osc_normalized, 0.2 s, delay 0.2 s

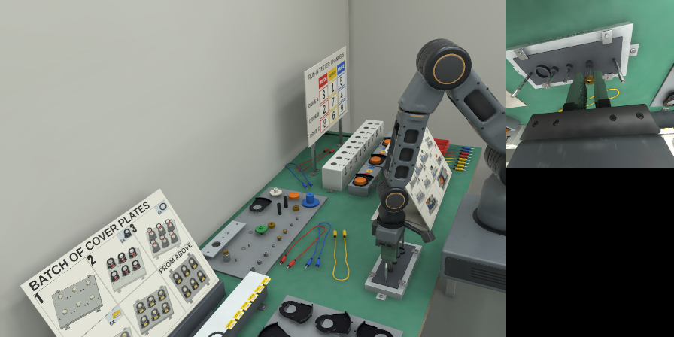R 318 133 84, 0 0 -100, -1 100 0, 15. Base. Camera 35 1154 878, 51 -74 -44, -85 -52 -11

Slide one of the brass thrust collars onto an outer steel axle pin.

[0.000, -0.001, -0.086, 0.000, 0.000, 0.000, 0.86, 0.000, 0.000, 0.000]
